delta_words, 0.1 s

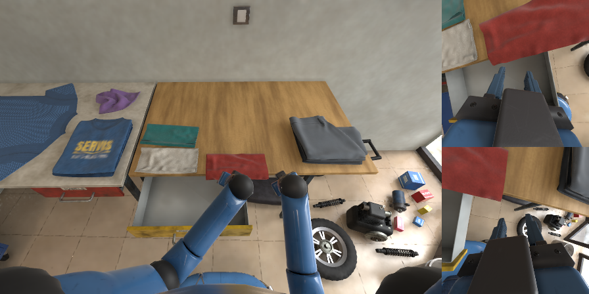R 246 715 384, 15 84 53, 87 -37 33, 43. L 26 715 385, -14 84 53, 87 36 -34, 43. Base. Head 0 52. Camera 1577, 0 78 62, 100 0 0

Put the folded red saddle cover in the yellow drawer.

R left 9 down 3 near 1 tipaway 3 ccw 5 tipright 5 L left 8 down 3 near 1 tipaway 3 cw 6 tipleft 5 B500500500 E499500
